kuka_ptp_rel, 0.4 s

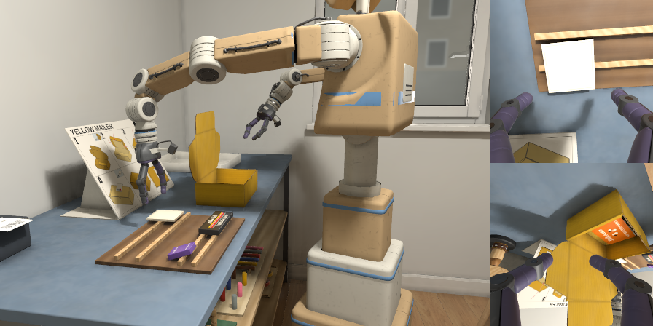R joints 83 47 -91 103 -43 -1 -9, 469 -141 190, 31 59 -74, -89 46 0, 44, tips 0 -30 146, 0 30 147. L joints 87 25 -122 34 -72 28 30, 471 414 84, -9 -3 -100, -29 96 0, 96, tips 0 57 146, 0 -56 147. Torso joints 558. Base. Camera -266 1194 362, 49 -85 -18, -87 -50 -1

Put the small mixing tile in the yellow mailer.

R: GRIP(44.0)
L: PTP_REL {A1 -2.51, A2 7.39, A3 10.11, A4 12.61, A5 2.55, A6 -13.72, A7 6.59}
L: GRIP(95.9)
